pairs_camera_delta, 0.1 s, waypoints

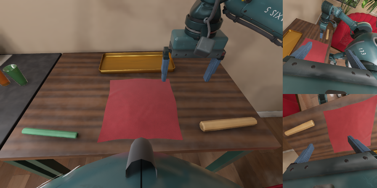R 124 -50 377, 0 67 74, -100 0 0, 110. L -163 -149 165, 85 34 41, 7 69 -72, 110. Base. Head 0 48. Camera 435, 0 -67 -74

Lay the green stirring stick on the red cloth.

R: position x=+0 y=+0 z=+0 | L: position x=-21 y=+41 z=+110 rotation rx=+5.8 ry=-19.2 rz=+9.6 | base forward=+0 left=+0 turn_left=+0.0 | head pan=+0.3 tilt=-0.2
